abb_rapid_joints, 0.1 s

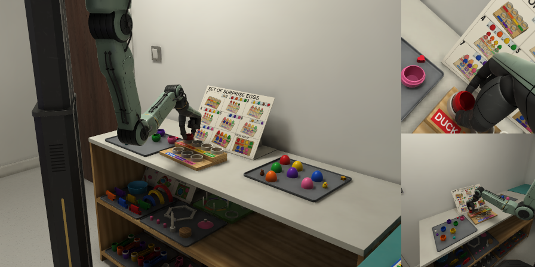R joints -53 8 102 -8 -74 13, 420 432 836, 0 0 -100, 77 63 0, 24, tips 19 27 149, 20 85 149, 8 54 76, -14 51 67. Torso joints 668. Camera 45 -1455 1468, 21 93 -31, 97 -23 -1
MoveAbsJ [-52.8,7.7,102.3,-8.3,-74.1,13.3], vmax, fine, tool0;
g_MoveTo 23.6;
Set_thumb [19.2,26.9,148.6];
Set_index [20.0,85.3,149.5];
Set_middle [8.0,53.8,76.2];
Set_ring [-13.6,51.4,67.4];
Set_torso [668.1];

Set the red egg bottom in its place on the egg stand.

MoveAbsJ [-52.8,7.7,102.2,-8.4,-73.8,13.4], vmax, fine, tool0;
g_MoveTo 22.8;
Set_thumb [18.7,26.3,148.6];
Set_index [20.0,85.5,149.5];
Set_middle [8.0,53.9,76.1];
Set_ring [-13.5,50.5,67.9];
